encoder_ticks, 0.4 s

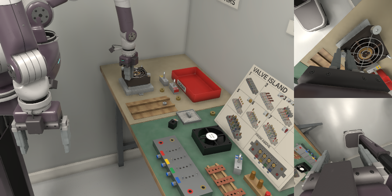R joints 45 0 25 136 0 19 41, 218 -343 299, 0 0 -100, -100 -6 0, 94. L joints 31 61 7 101 0 11 -61, 391 387 99, 0 0 -100, 51 86 0, 18. Torso joints 914. Base. Camera 455 -880 799, 2 84 -55, 100 -1 2
2558,2044,2328,3598,2053,2267,2515,94,2400,2740,2129,3199,2042,2170,1350,18,914,0,0,2048

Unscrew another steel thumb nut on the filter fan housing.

2559,2044,2328,3598,2053,2267,2514,94,2401,2732,2143,3193,2044,2169,1973,0,914,0,0,2048
